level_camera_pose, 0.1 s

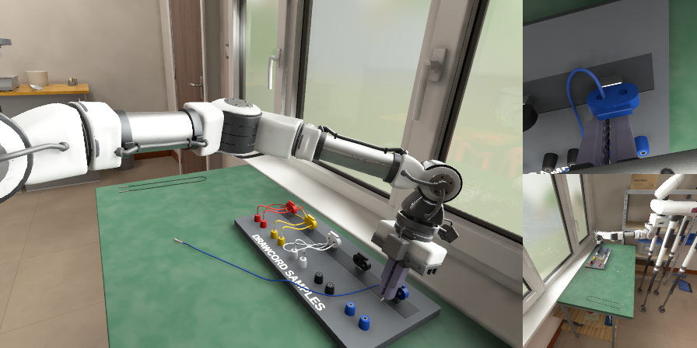R 250 406 444, -24 96 -12, 47 1 -88, 4. Base. Camera 452, 1 37 93, 100 -3 0
R563602361476596488547501412004 B500500500

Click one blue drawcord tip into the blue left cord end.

R561601361480597489548500412000
